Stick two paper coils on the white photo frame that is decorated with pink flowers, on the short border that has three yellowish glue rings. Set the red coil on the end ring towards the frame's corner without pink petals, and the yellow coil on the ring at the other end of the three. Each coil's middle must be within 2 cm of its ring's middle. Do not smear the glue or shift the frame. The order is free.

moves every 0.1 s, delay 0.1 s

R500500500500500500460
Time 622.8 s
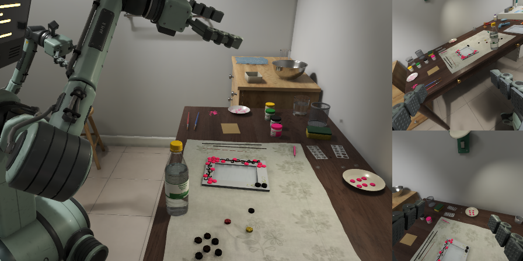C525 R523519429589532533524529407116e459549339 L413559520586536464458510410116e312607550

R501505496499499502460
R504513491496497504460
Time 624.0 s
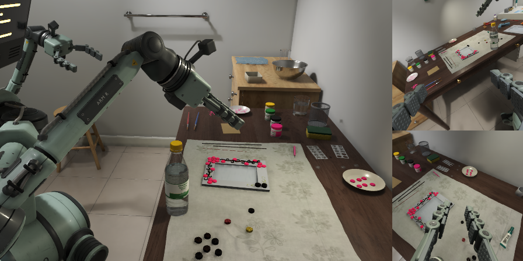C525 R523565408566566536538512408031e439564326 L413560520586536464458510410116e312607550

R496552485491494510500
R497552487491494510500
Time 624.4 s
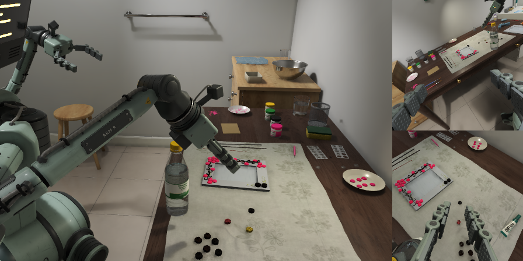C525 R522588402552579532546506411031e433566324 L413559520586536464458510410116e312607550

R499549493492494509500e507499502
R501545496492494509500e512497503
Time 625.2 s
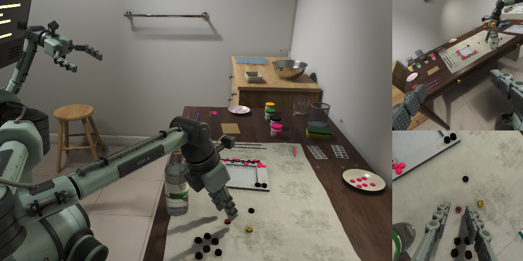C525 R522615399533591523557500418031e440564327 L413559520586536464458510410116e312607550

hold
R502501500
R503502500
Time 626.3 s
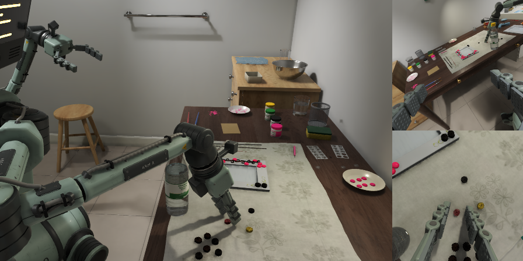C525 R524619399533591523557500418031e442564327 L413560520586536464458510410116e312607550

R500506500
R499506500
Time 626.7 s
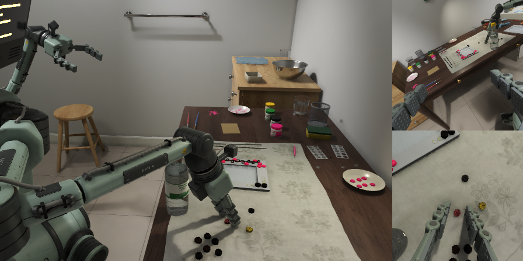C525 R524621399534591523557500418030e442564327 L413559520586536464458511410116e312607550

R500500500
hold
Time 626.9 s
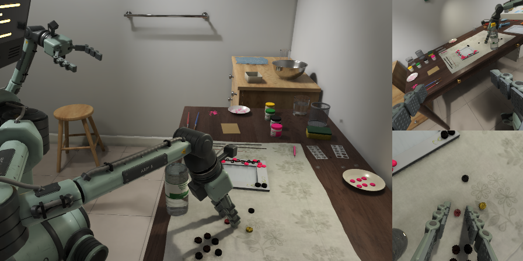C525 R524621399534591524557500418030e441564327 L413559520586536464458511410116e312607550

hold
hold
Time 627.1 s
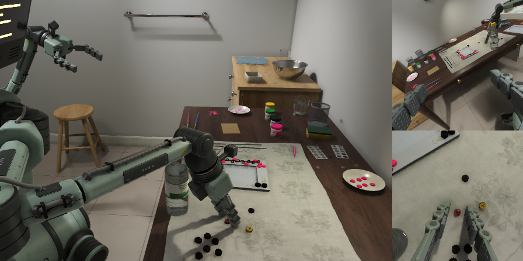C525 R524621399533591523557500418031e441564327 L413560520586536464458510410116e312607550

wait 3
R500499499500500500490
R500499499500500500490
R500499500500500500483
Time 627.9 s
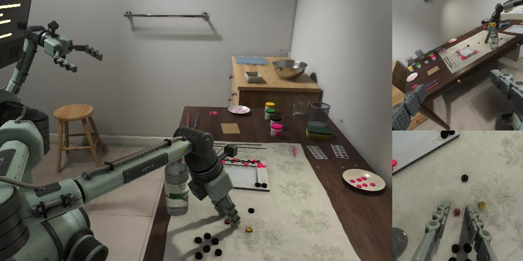C525 R524620399533591523557500418028e441564327 L413559520586536464458510410116e312607550

hold
hold
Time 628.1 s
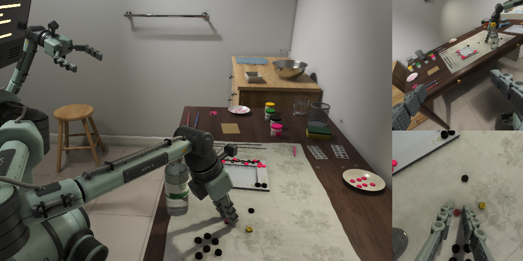C525 R524620399533591523557500418015e441564327 L413559520586536464458510410116e312607550

hold
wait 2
R500494500
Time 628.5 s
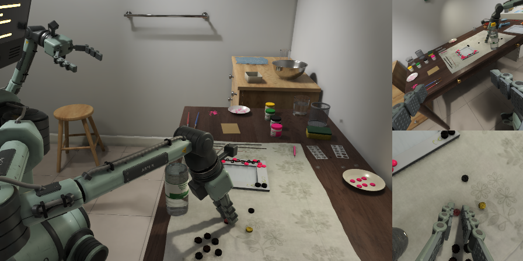C525 R524620399533591523557500418015e441564327 L413559520586536464458510410116e312607550

R501488501
R505483506500499500500
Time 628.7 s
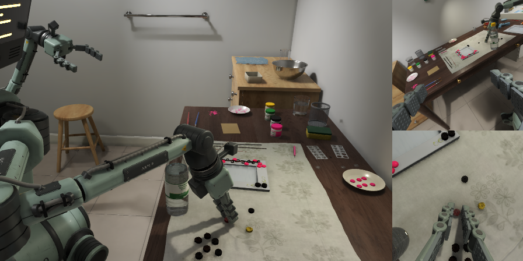C525 R524618399533591523557500418015e441564327 L413560520586537464458510410116e312607550

R511481513500498500500
R519483523500497500500
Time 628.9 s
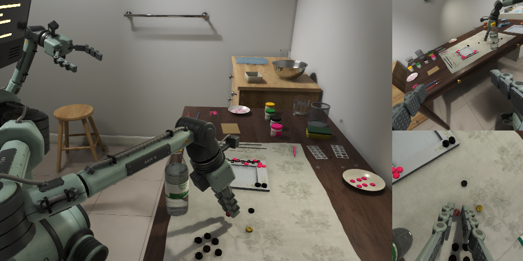C525 R526614401533591524558500418015e443563328 L413559520586536464458510410116e312607550

R525487531500497500500
R528492535500497500500
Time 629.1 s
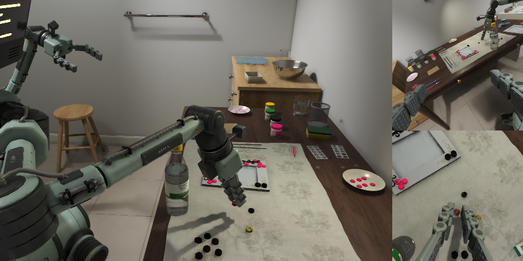C525 R530611407532591525560500420015e449563330 L413559520586536464458511410116e312607550

R528496536500496499500
R528500537500496499500
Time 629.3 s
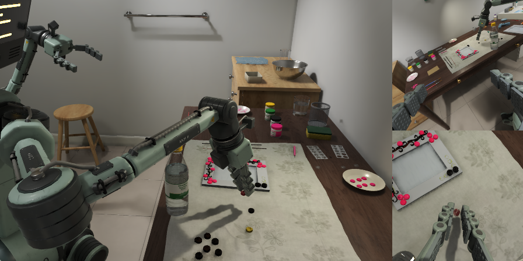C525 R537609415531592525562501421015e458564336 L413559520586537464458511410116e312607550

R528502536500497499500
R526505533500497499500
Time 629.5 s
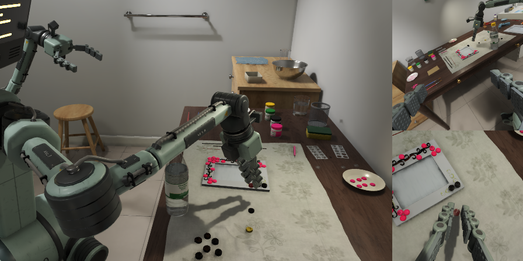C525 R544610425530592526564500424015e471566345 L413560520586537464458511410116e312607550

R523507528501497499500
R517509521501498499500
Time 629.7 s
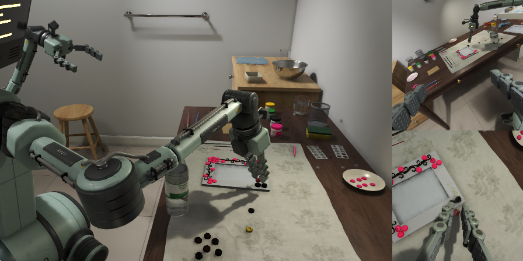C525 R548611430530592527566500425015e474567348 L413560520586537464458511410116e312607550

R511509513500498499500
R506505506
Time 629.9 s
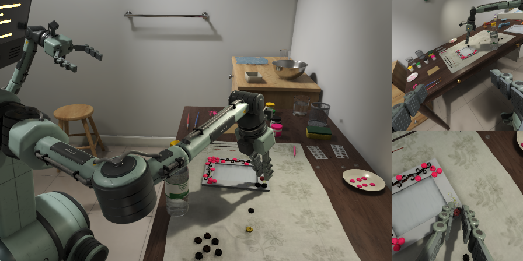C525 R552613435530591528567500426015e479569354 L413560520586537464458511410116e312607550

hold
hold
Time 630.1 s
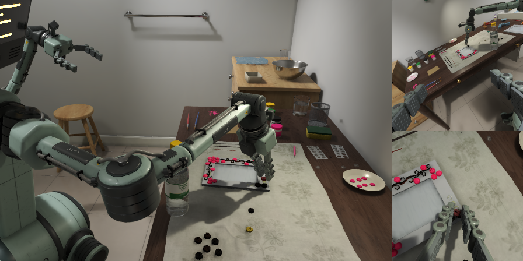C525 R552614436530591528568500426015e480569354 L413560520586537464458511410116e312607550

hold
hold
R501501502
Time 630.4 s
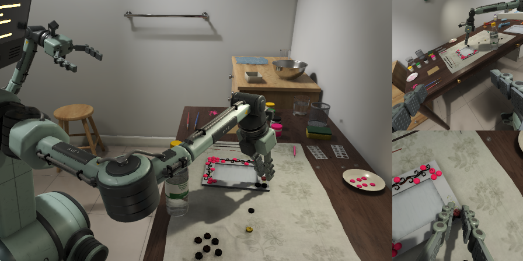C525 R552614435530591528568500426015e479569354 L413560520586536464458510410116e312607550

R503502504
R504503504
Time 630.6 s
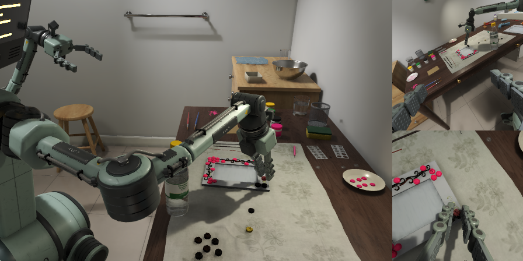C525 R553614436530591528568500426015e480569354 L413559520586536464458510410116e312607550

R504503504
R502504504
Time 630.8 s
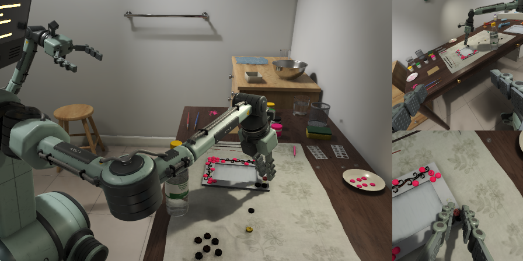C525 R554615437530591528568500426015e480569355 L413560520586537464458510410116e312607550

R501505502
R501506500
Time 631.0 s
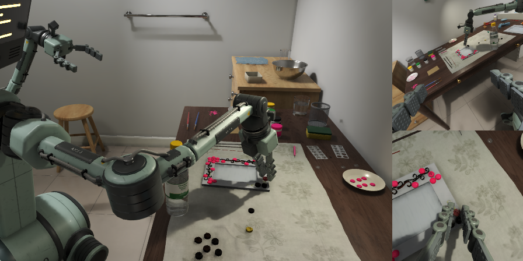C525 R554616438530591528568500426015e481570356 L413560520586536464458510410116e312607550

R500506500
R500505500
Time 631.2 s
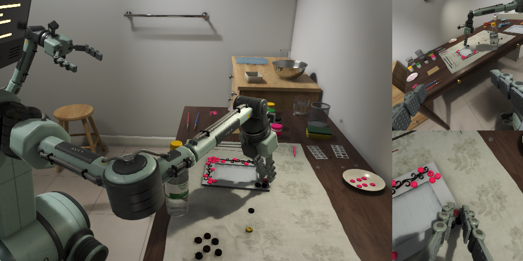C525 R554617438530591528568500426015e481570356 L413560520586536464458510410116e312607550

hold
R500501500
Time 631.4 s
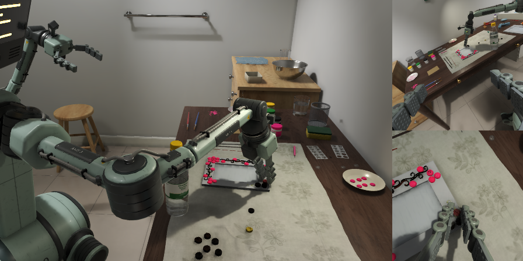C525 R554618438530591528568500426015e481570356 L413559520586536464458510410116e312607550

hold
hold
R500500500500500500507
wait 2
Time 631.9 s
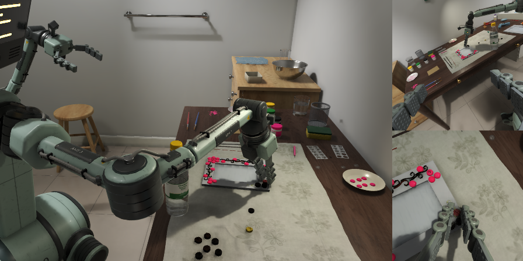C525 R554618438530591528568500426015e481570356 L413560520586536464458510410116e312607550

hold
hold
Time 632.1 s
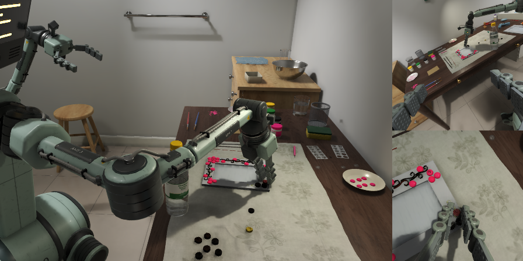C525 R554618438530591528568500426019e481570356 L413560520586536464458510410116e312607550

hold
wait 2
R500494500
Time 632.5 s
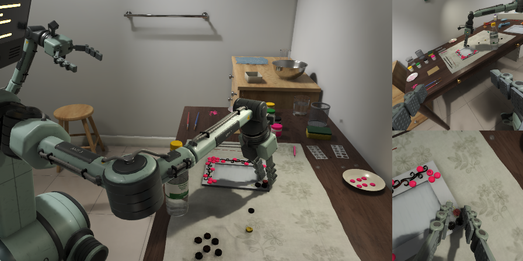C525 R554618438530591528568500426022e481570356 L413560520586536464458510410116e312607550

R499487498500500500508
R496482490500503500500
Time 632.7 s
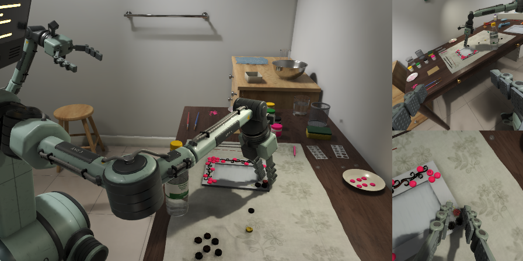C525 R554617438530591528568500426022e481570356 L413560520586537464458510410116e312607550

R492482480500506500500
R486485469500507500500e480495477
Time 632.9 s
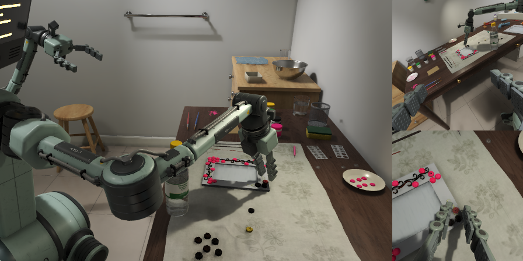C525 R553613436531591527566500425024e480569355 L413560520586537464458510410116e312607550

R481489459500508500500e471493470
R480493455500509500500e467494469
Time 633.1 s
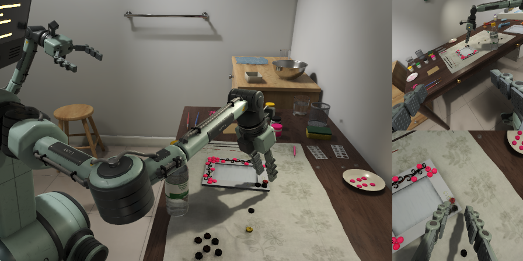C525 R551610429532591525562500422030e476568350 L413560520586536464458510410116e312607550

R479497454500509501500
R480502453500508501500
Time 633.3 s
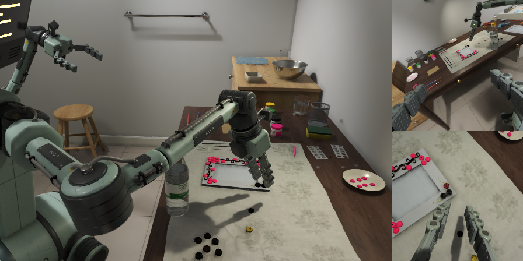C525 R546608419535591523557500418030e469566343 L413559520586536464458510410116e312607550

R481505453500508501500
R483509459500508501500
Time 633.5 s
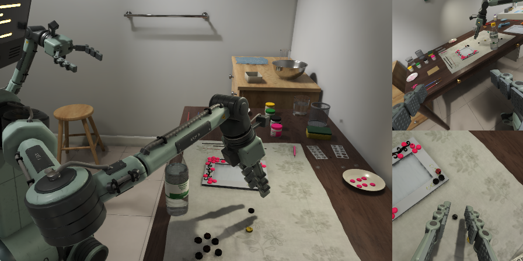C525 R542608409536591521551500414030e460564336 L413560520586536464458510410116e312607550

R486513465499508500500
R491515476499507500500
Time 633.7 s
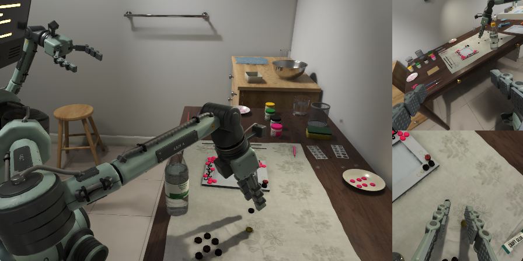C525 R538610399537591519546500411030e452563332 L413559520586536464458510410116e312607550

R496515487500505501500
R499510495500503501500
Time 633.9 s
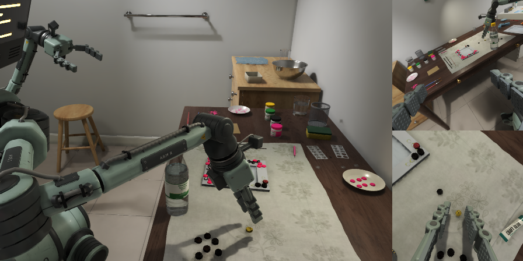C525 R536613394538591517541500409030e447562329 L413559520586536464458510410116e312607550

hold
R500500500
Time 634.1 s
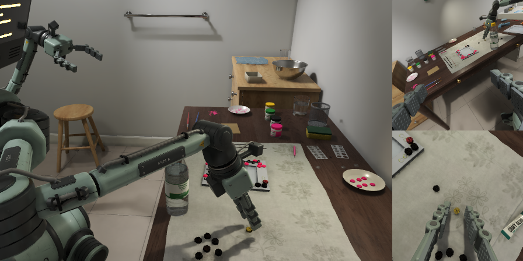C525 R535616392538591516538500408030e446562329 L413560520586536464458510410116e312607550

hold
R500501500
R501504500
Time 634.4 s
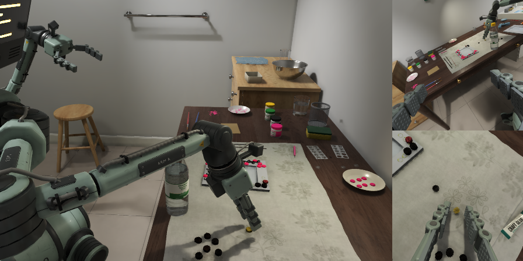C525 R535616392538591516538500408030e446562329 L413559520586536464458510410116e312607550

R502507501e503504501
R502509501
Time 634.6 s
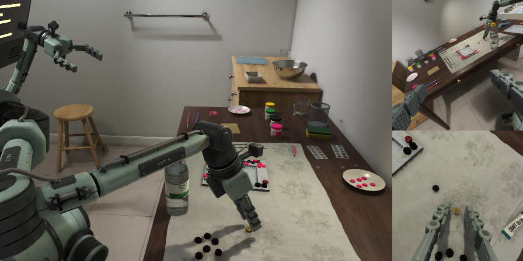C525 R536617392538591516538500408030e446562329 L413559520586536464458510410116e312607550

R502508500
R501506500
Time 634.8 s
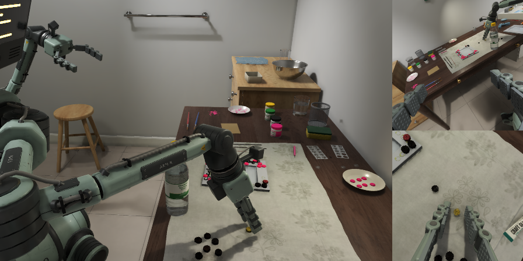C525 R536619393538591516538500408030e447563329 L413560520586537464458510410116e312607550

R500503500
hold
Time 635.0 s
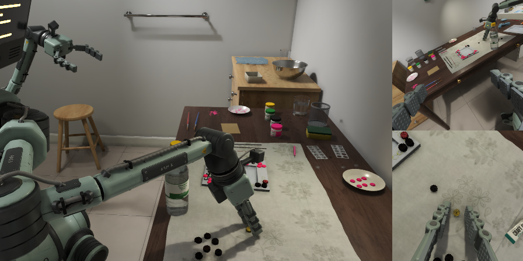C525 R536620393538591516538500408030e447563329 L413559520586537464458510410116e312607550

R500501500
R500501500500500500483
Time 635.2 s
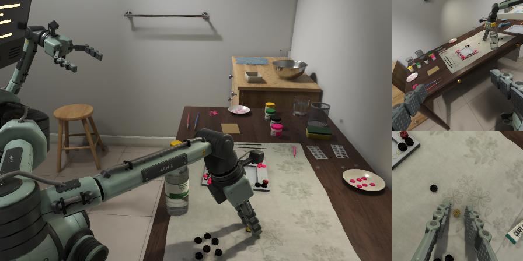C525 R536620393538591516538500408030e447563329 L413559520586536464458510410116e312607550

R500500500
hold
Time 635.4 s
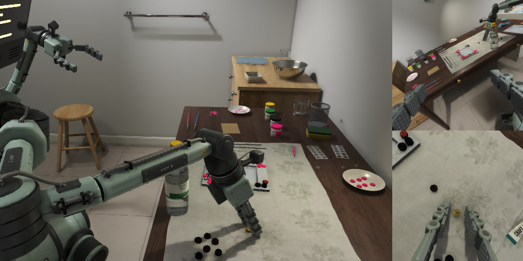C525 R536620393538591516538500408030e447563329 L413560520586536464458510410116e312607550

hold
hold
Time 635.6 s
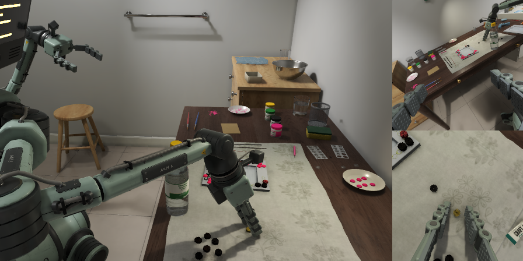C525 R536620393538591516538500408026e447563329 L413560520586536464458510410116e312607550

hold
hold
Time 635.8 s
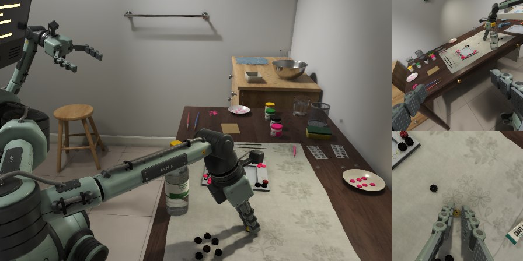C525 R536620393538591516538500408015e447563329 L413560520586536464458510410116e312607550

hold
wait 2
R500494500
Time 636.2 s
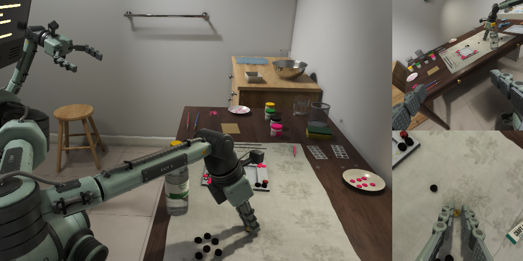C525 R536620393538591516538500408015e447563329 L413560520586536464458510410116e312607550

R500488501
R502483507500497500500
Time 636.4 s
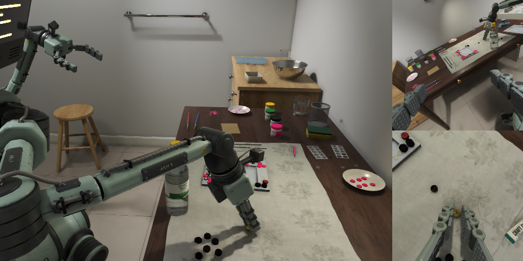C525 R536619393538591516538500408015e447563329 L413560520586537464458510410116e312607550

R506482516500495500500
R511484528500494500500
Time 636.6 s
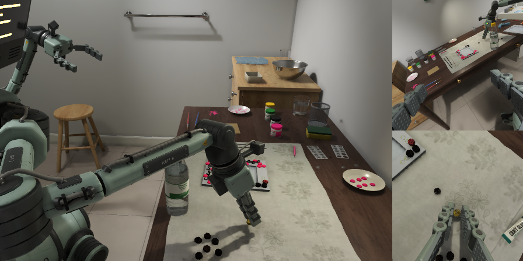C525 R537615395537591517541500409015e448563330 L413559520586536464458510410116e312607550

R513488538500492500500
R514492542500492499500e534507520
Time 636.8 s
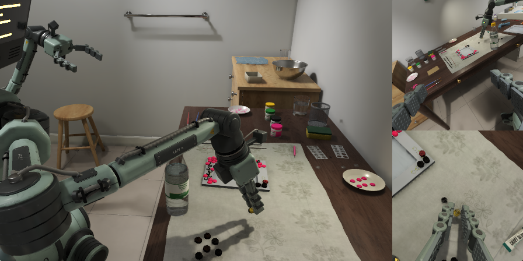C525 R540611402536591519546500411015e453563332 L413559520586536464458510410116e312607550

R515495543500493499500
R515497543500493500500
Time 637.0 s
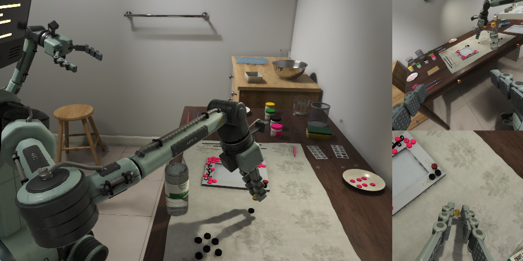C525 R543610411535591521551500414015e460564337 L413559520586537464458511410116e312607550

R515499543501492500500
R515501542501492499500
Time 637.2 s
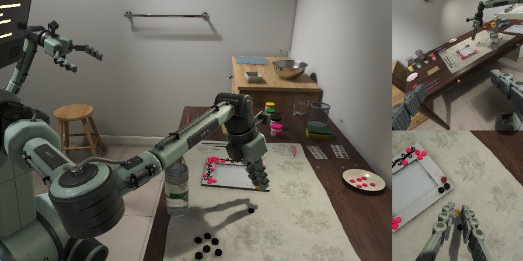C525 R546609421534591523556500417015e468566342 L413560520586537464458511410116e312607550

R515503542500493499500
R513506539500493499500
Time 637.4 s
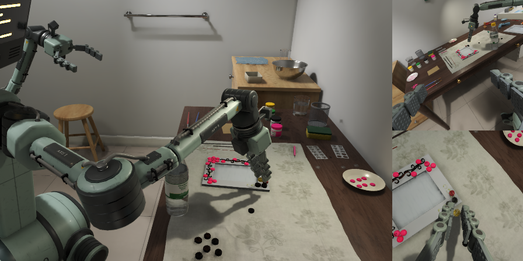C525 R549610430533591525561500420015e474567348 L413559520586537464458511410116e312607550

R511507533501493499500
R509508524501494499500
